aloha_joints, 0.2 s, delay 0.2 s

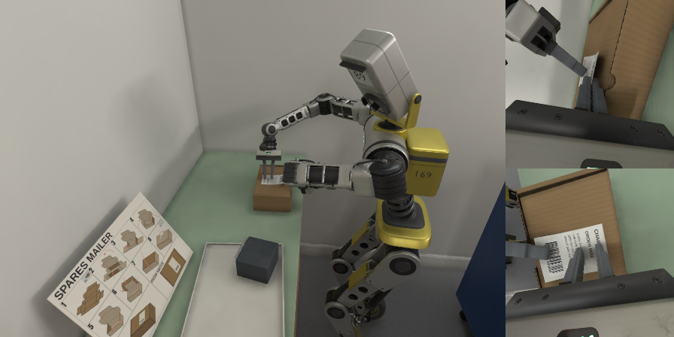R joints 84 42 -100 84 111 -63 -66, 486 -143 875, -7 43 -90, 99 17 1, 20. L joints 74 -17 -128 93 3 -99 40, 407 -139 871, 96 -18 -23, -24 -4 -97, 1. Torso joints 406. Base. Camera 155 1002 1641, 28 -81 -52, -95 -30 -5
[1.300, -0.302, -2.230, 1.616, 0.051, -1.730, 0.693, 0.01, 1.467, 0.735, -1.738, 1.465, 1.939, -1.104, -1.151, 0.19, 0.406, 0.000, 0.000, 0.000]

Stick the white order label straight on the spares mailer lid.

[1.252, -0.266, -2.187, 1.617, -0.015, -1.721, 0.631, 0.08, 1.459, 0.730, -1.742, 1.454, 1.937, -1.102, -1.156, 0.19, 0.406, 0.000, 0.000, 0.000]
